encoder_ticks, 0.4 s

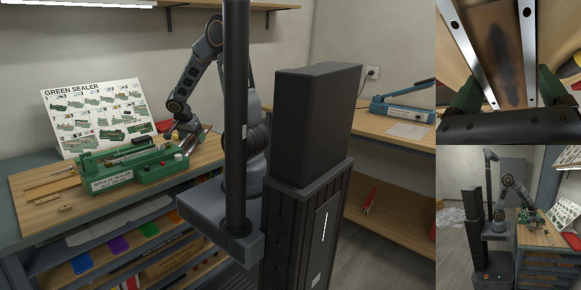R joints -5 6 133 -38 44 -68, 393 -48 62, 10 -42 -90, 98 22 1, 81. Torso joints 430. Base. Camera -452 576 467, 68 -62 -39, -68 -74 -2
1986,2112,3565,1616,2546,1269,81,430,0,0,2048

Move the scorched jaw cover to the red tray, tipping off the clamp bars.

2033,2121,3556,1537,2549,1282,70,430,0,0,2048
